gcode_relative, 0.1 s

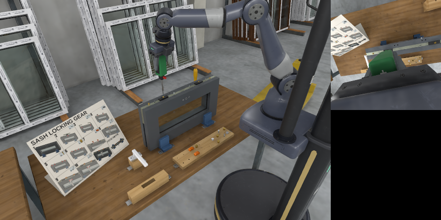R 463 413 1213, 24 1 -97, 10 -100 1, 42. Base. Camera -336 953 1629, 67 -47 -57, -60 -80 -6

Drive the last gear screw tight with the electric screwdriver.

G91 G1 X0.1 Y9.8 Z4.3 A0.0 B0.1 C1.1 S31.8
